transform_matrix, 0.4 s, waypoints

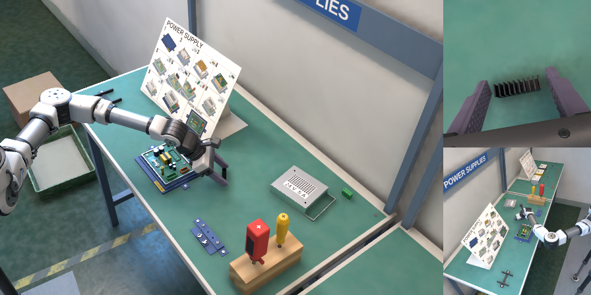R 858 -30 26, 55 -33 -77, -51 -86 0, 64. Base. Camera 374 -879 1094, 35 62 -70, 87 -49 0
matrix: 0.659 -0.509 0.553 0.858 -0.392 -0.861 -0.326 -0.030 0.642 -0.002 -0.767 0.026; gripper: 0.064
base: 0.000 0.000 0.000

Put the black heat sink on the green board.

matrix: 0.659 -0.509 0.554 0.858 -0.391 -0.861 -0.325 -0.030 0.643 -0.003 -0.766 0.026; gripper: 0.024
